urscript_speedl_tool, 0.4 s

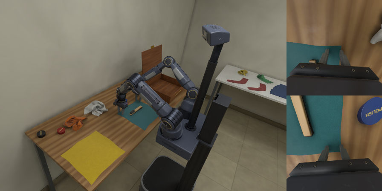R 55 985 1403, 0 100 0, -82 0 58, 36. L -94 984 1194, 0 100 0, -81 0 58, 35. Base. Camera 1006, 6 55 83, 99 -11 0

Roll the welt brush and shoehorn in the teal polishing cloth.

speedl(in_tool([-0.002, 0.001, 0.012, 0.00, 0.00, 0.00]), a=5) # right
rq_move(171) # right
speedl(in_tool([-0.001, 0.000, 0.012, 0.00, 0.00, 0.00]), a=5) # left
rq_move(173) # left
set_base([0.000, 0.000, 0.000])
